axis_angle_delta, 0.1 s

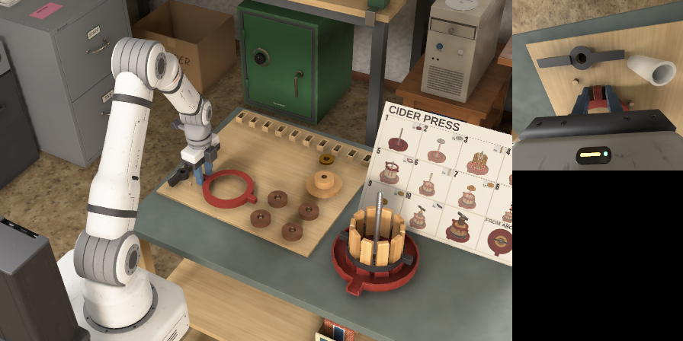R 550 117 24, 0 0 -100, 100 -6 0, 30. Base. Camera -603 -826 1303, 63 42 -65, 52 -85 -5

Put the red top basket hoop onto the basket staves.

position: 0.0 0.0 0.0; gripper: 0.0
base: 0.0 0.0 0.0
